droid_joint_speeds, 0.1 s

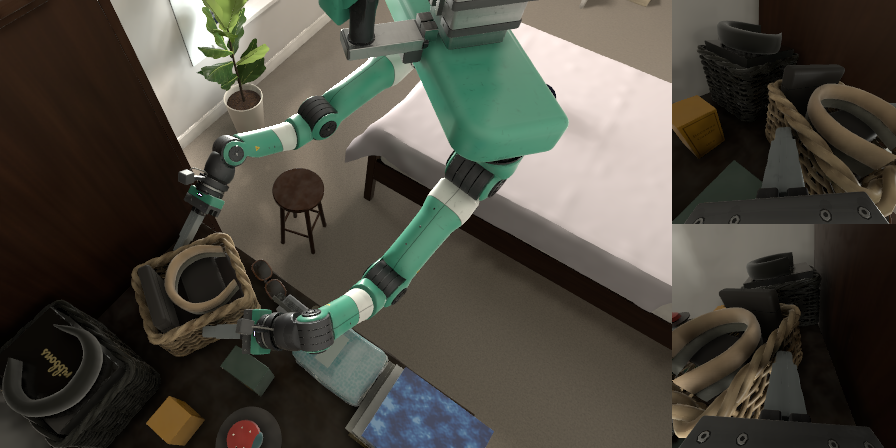R joints -22 65 41 -149 49 -17, 634 155 1389, 61 66 -44, 62 -74 -25, 0. L joints 32 46 83 -135 81 -21, 583 359 1389, 85 -30 -44, -21 -94 25, 0. Torso joints 561. Base. Camera 388 635 2243, -11 -48 -87, -98 21 1

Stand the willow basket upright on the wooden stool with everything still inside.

[0.01, 0.07, 0.24, -0.12, 0.27, 0.19, 1.00, 0.00, 0.20, 0.04, -0.02, 0.17, 0.17, 1.00, 0.000, 0.000, 0.000, 0.00]
